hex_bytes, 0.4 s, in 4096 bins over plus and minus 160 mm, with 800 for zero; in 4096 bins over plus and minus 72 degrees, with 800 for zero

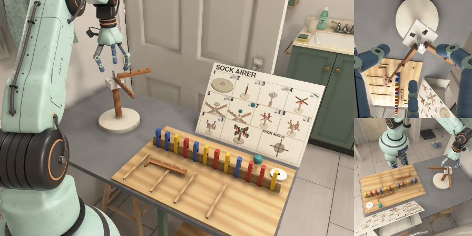R -243 442 1041, 2 100 -2, 80 -1 60, 83, tips 0 -49 147, 42 24 147, -43 25 147. Base. Camera 1540, 0 55 83, 100 0 0

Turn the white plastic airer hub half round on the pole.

8E784088B8078168236AE800800800800800800800800800800800800
